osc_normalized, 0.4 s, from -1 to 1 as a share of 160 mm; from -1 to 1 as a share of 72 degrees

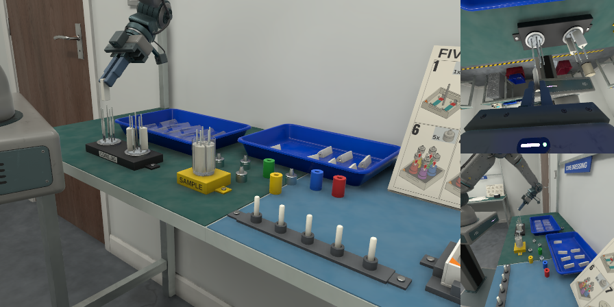R 356 258 167, -67 -26 -69, 30 -95 7, 11. Base. Camera 71 -678 304, 53 79 -31, 83 -56 2

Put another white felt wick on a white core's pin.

[0.003, -0.001, -0.059, -0.018, 0.000, -0.017, 0.82, 0.000, 0.000, 0.000]
